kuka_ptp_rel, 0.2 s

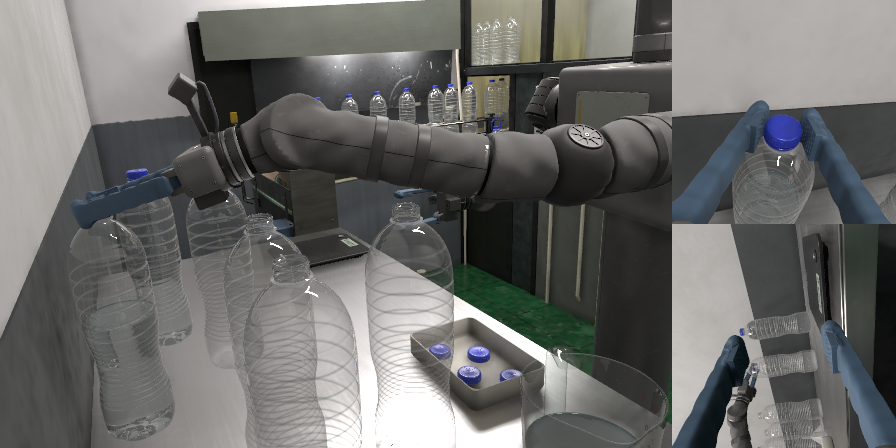R joints -59 35 26 137 -132 -8 -93, 375 -385 76, 99 16 0, 0 0 -100, 70. L joints 85 11 -55 33 -147 35 7, 963 179 303, 95 -15 -26, -15 -99 0, 29. Camera 811 816 437, -20 -94 -29, -97 23 -8

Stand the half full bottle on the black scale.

R: PTP_REL {A1 -0.11, A2 0.01, A3 0.03, A4 0.03, A5 0.02, A6 -0.12, A7 0.05}
L: PTP_REL {A1 0.18, A2 1.89, A3 -0.53, A4 3.98, A5 -0.78, A6 2.63, A7 0.67}
L: GRIP(0.0)
